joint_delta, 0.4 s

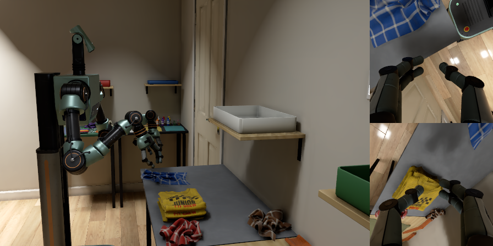R joints 0 29 135 27 -105 -26, 443 -295 951, 41 0 -91, 62 73 29, 28, tips 0 -23 146, 12 22 147, -12 22 147. L joints 6 15 111 36 -110 -15, 441 228 858, 5 -31 -95, -88 44 -19, 28, tips 0 23 145, 12 -22 147, -12 -22 146. Torso joints 721. Base. Camera 431 -1788 1413, 10 98 -18, 100 -10 1

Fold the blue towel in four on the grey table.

R559400437430461320499t500500500i500500500m500500500 L536458469447480364499i500500500m500500500 B500500500
